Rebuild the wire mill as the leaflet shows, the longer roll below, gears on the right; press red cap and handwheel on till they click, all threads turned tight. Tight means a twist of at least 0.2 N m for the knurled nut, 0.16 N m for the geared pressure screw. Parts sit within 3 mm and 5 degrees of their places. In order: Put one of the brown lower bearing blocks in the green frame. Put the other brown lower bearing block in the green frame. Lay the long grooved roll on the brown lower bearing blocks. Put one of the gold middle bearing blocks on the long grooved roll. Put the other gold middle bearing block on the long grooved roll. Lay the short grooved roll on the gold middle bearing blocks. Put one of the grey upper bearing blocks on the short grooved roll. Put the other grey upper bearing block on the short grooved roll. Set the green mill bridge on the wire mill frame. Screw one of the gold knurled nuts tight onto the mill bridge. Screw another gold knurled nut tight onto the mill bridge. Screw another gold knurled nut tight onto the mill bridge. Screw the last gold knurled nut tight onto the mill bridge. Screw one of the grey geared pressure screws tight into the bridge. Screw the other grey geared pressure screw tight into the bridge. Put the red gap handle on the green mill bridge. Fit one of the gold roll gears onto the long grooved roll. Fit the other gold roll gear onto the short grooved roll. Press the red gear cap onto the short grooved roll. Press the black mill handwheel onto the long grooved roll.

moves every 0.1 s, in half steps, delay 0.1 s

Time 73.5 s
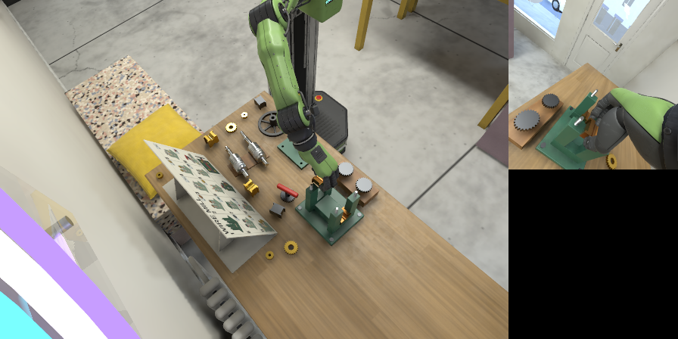C559 R521719366499600499568499426026t514526624i522566625m505567625r486567621e489646449

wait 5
R503494501
R503482501t501521494m500494498e500484500
R500470500e500470500
R500468500e500468500
R499482503e500482500
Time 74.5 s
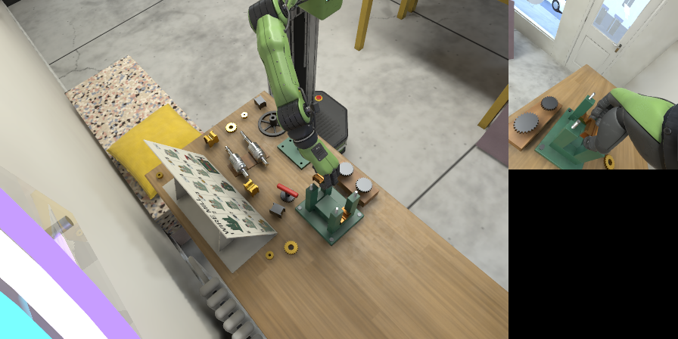C559 R522715366500600499568499426026t514526624i522566625m504567625r486566621e489643449

hold
hold
hold
hold
R502518499499504503500
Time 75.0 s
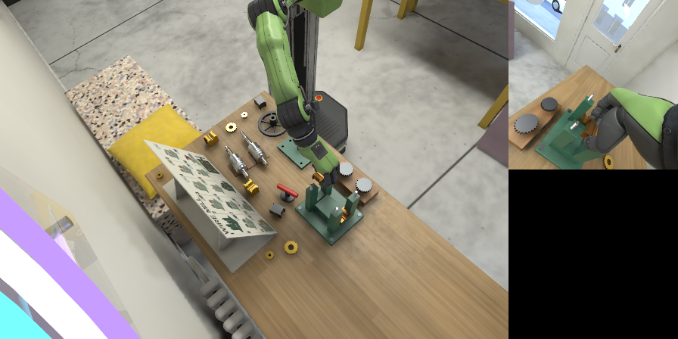C559 R521714366500600499568499426026t514526624i522566625m504567625r486566621e489641449

R503538498500508504500t502521494r501496499
R502532499
R500510500500504500500
hold
hold
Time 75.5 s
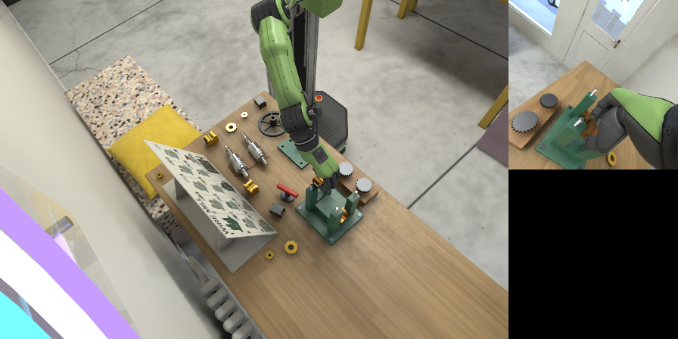C559 R522720365498600499565501424026t515526624i522567625m504567625r487566621e490643448

hold
hold
hold
hold
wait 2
R502502499
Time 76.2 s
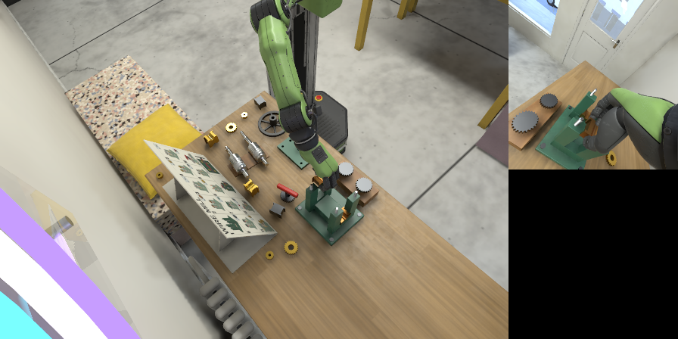C559 R522720366498600499565500424026t515526624i522567625m504567625r487566621e490643448

R500504500
R500506500e502508499
R501506502e502512499
R501506502e502510499
Re502506499
